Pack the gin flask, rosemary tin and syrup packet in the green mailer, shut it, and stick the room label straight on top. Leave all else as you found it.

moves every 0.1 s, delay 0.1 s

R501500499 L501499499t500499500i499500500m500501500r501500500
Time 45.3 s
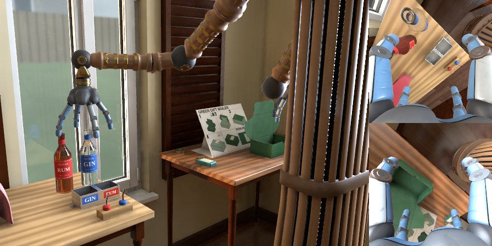C512 R651589734500600500418500442195t500390679i609500679m500609679r391500679e602537644 L396577604500600500581500558195t500610679i610500679m500390679r390500679e498504625

R496500498t500506500i494500500m500494500r506500500 L508495498500504500500t500494500i494500500m500506500r506500500
R488499497t500512500i489500500m500489500r511500500 L517489497500511500500t500488500i488500500m500512500r512500500
R483499496500501500500t500511500i489500500m500489500r511500500 L523486497500515500500t500489500i488500500m500512500r512500500
R483500496t500509500i489500500m500489500r511500500 L525487498500516500500t500491500i489500500m500511500r511500500
R483500496500501500500t500506500i489500500m500489500r511500500e488495495 L525490500500516500500t500494500i489500500m500511500r511500500
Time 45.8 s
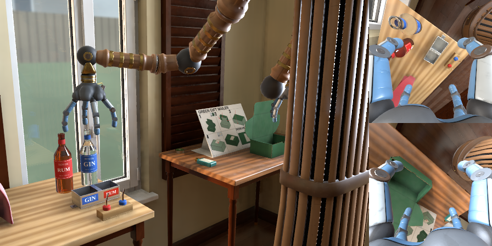C512 R645589733500600500418500443176t500402679i598500679m500598679r402500679e600537642 L403573603499600500590501543175t500598679i597500679m500403679r403500679e504508626

R482499496t500505500i489500500m500489500r511500500 L524492503500516499500t500495500i489500500m500511500r511500500
R481499496500501501500t500505500i489500500m500489500r511500500 L523495506500516499500t500495500i489500500m500511500r511500500
R482500496t500507500i489500500m500489500r511500500 L523497508500516499500t500493500i489500500m500511500r511500500
R482500496500501500500t500508500i489500500m500489500r511500500 L524498509500516499500t500492500i489500500m500511500r511500500e520509500
R482499496t500508500i489500500m500489500r511500500 L524498509500516499500t500491500i488500500m500512500r512500500e520508500
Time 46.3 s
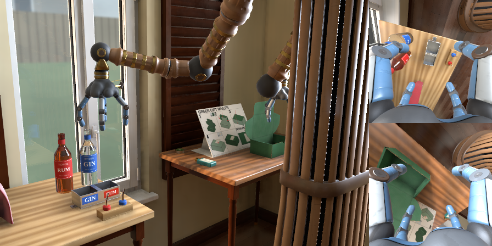C512 R635589732500600500417500444150t500412679i581500679m500581679r419500679e594535637 L415570606499600500599501513149t500588679i581500679m500419679r419500679e516515625

R482499496499501500500t500508500i489500500m500489500r511500500 L523498510500516499500t500491500i488500500m500512500r512500500e519506502
R483500496t500509500i489500500m500489500r511500500 L523498509500516499500t500491500i488500500m500512500r512500500e519500508
R482500496500501501500t500509500i489500500m500489500r511500500 L523498509500516499500t500491500i488500500m500512500r512500500e519496512
R482500496t500509500i495500500m500495500r505500500 L523498510500516499500t500491500i488500500m500512500r512500500e520494512
R487499496500501500500t500509500i496500500m500496500r504500500 L517498507500511500500t500490500i488500500m500512500r512500500e514495509
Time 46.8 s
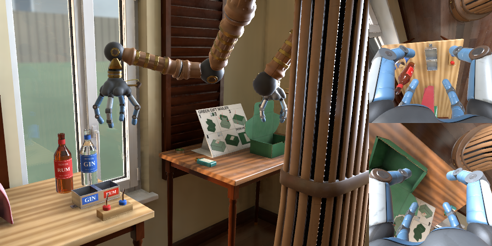C512 R624589730500600500416500446120t500425679i565500679m500565679r435500679e589532634 L428569611499600500598501482118t500574679i563500679m500437679r437500679e528518627

Rt500506500i499500500m500499500r501500500 L508498502t500488500i488500500m500512500r512500500e505496505
Rt500502499i493500499m500493499r507500499 L503500499500501499500t500488500i494500500m500506500r506500500
Rt500502500i499500500m500499500r501500500 L501499500500500499500t500488500i494500500m500506500r506500500
Rt500502500i498500500m500498500r502500500 Lt500487500i496500500m500504500r504500500
Rt500507499i494500499m500494499r506500499 Lt500498499i496500499m500504499r504500499
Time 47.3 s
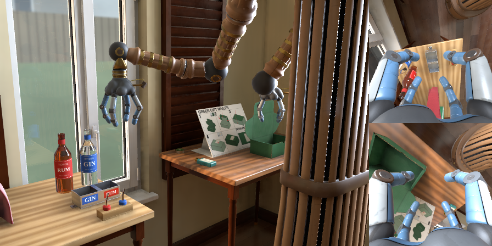C512 R622589730500600500415500447109t500433679i561500679m500561679r439500679e587531632 L431569612500600500597500475087t500556679i551500679m500449679r449500679e533517629

Rt500502500i501500500m500501500r499500500 Lt500496499i490500498m500510498r510500498
Rt500502500 L502499498t500496500i499500500m500501500r501500500
R502499499 Lt500494499i496500499m500504499r504500499
Lt500499500i504500501m500496501r496500501
Lt500499501
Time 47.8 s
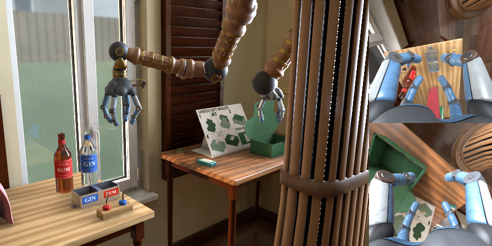C512 R622589730500600500415500447105t500437679i562500679m500562679r438500679e587531632 L431569612500600500597500475073t500548678i545500678m500455678r455500678e533517629

Ri501500500m500501500r499500500 Lt500500501
B500499500
B503494497
R501500499 B508486493
B513477489
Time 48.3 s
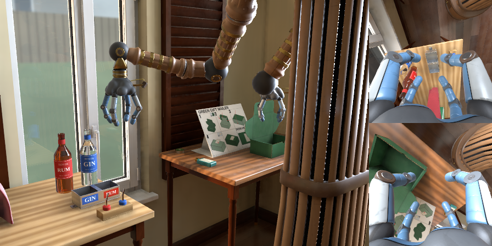C512 R623588731500600500415500447106t500437679i562500679m500562679r438500679e588531633 L432569614500600501597500474076t500548679i547500679m500452679r452500679e533517630

B517468485
B521459480
B524452477
L503498500 B526448475
B528444473
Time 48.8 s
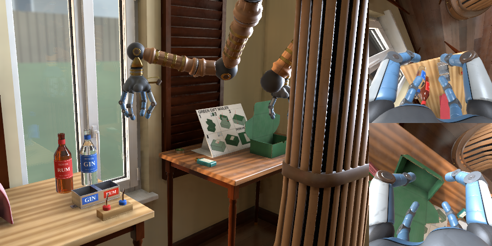C512 R647589751500600500412500453106t500437679i562500679m500562679r438500679e603531654 L448569649500600500595500467076t500548679i548500679m500452679r452500679e548516654

B530442472
B530441472
B529442472
B528445473
B526449475
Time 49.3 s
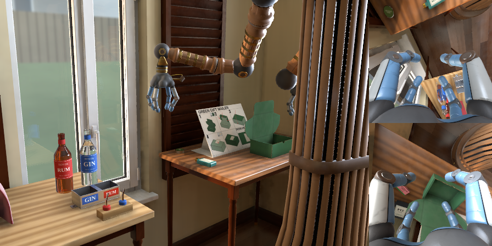C512 R683589778500600500407500463106t500437679i562500679m500562679r438500679e629531685 L475569697500600500591500458076t500548679i548500679m500452679r452500679e574517691

B523455478
B519462481
B516470485
B512478489
B507488494
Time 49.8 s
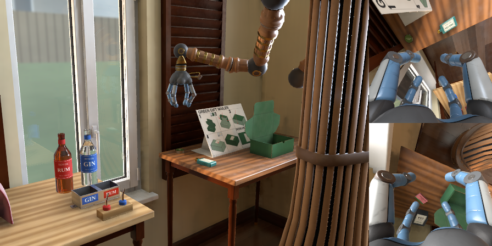C512 R711589793499600500405499470106t500437679i562500679m500562679r438500679e650531706 L496569728500600500587500451076t500548679i548500679m500452679r452500679e597517717

hold
hold
hold
hold
hold
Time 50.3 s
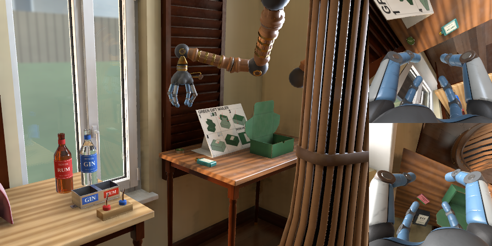C512 R712589794500600500404500471106t500437679i562500679m500562679r438500679e653531709 L497569730500600500587500451076t500548679i548500679m500452679r452500679e600517720

hold
hold
hold
hold
R486504510500496502500t500502500i498500500m500498500r502500500 L499513505500507500500
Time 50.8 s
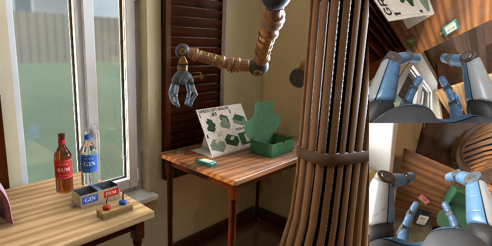C512 R712589794500600500404500471106t500437679i562500679m500562679r438500679e653531709 L498569731500600500587500450076t500548679i548500679m500452679r452500679e600517720

R473510522500492503500t500507500i493500500m500493500r507500500 L498527513500514500500
R469511528499491503500t500512500i488500500m500488500r512500500e498493518 L498532517500517500500
R470509529500492504500t500512500i488500500m500488500r512500500e496490522 L498532517501517500500
R470507529500492504500t500512500i488500500m500488500r512500500e496490522 L498531516501517500500
R470506528500492504500t500512500i488500500m500488500r512500500e498491522 L498530515501517501500
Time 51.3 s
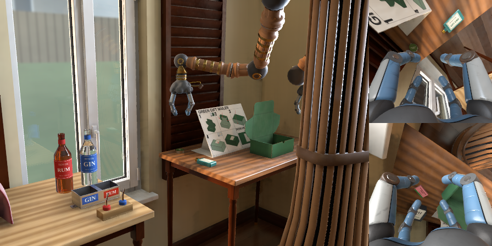C512 R698594808494600498410494458082t500449679i551500679m500551679r449500679e653528716 L497584739501600500571499429076t500548679i548500679m500452679r452500679e598521716

R470506528501492504500t500512500i488500500m500488500r512500500e498489523 L498530515501517501500
R470508527501492504500t500512500i487500500m500487500r513500500e499488523 L498531515501517500500
R469510526501491504500t500512500i487500500m500487500r513500500e500489523 L498531515501516500500
R468513525501491504500t500512500i487500500m500487500r513500500e501489522 L499531516501516501500
R467516520501491505500t500512500i487500500m500487500r513500500e502490520 L499531516501517501500
